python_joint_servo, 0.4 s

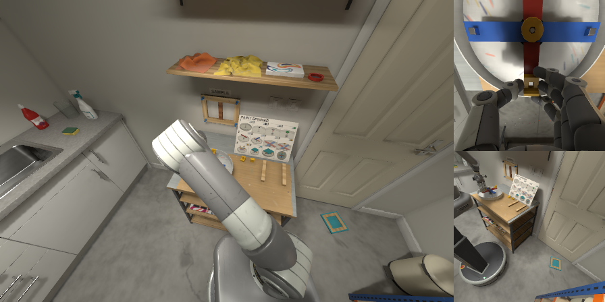R joints -51 50 -34 98 25 52 96, 571 248 958, -1 0 -100, -36 -93 0, 25, tips 0 -22 175, 30 16 176, 0 26 179, -30 16 176. Torso joints 891. Base. Camera 19 150 1759, 67 -6 -74, -9 -100 0
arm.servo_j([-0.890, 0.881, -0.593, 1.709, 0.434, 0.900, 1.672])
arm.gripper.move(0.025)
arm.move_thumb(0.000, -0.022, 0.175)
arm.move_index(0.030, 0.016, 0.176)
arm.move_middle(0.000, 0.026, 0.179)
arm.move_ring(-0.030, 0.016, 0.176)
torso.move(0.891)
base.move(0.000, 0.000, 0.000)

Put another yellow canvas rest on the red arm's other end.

arm.gripper.move(0.033)
arm.move_thumb(0.000, -0.026, 0.175)
arm.move_index(0.030, 0.021, 0.176)
arm.move_middle(0.000, 0.031, 0.179)
arm.move_ring(-0.030, 0.021, 0.176)
